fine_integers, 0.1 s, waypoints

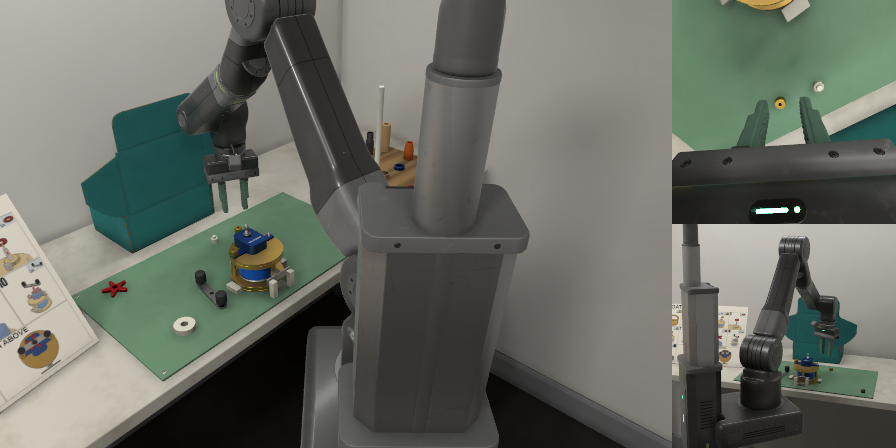R 507 309 95, 0 0 -100, -37 93 0, 33. Base. Camera -548 95 703, 85 -1 -53, 0 -100 2
50725,30890,9538,5960,-30841,-1,3316,0,0,0

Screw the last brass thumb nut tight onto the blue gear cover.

53219,31170,6625,11092,-29372,12,3316,7,-18,5
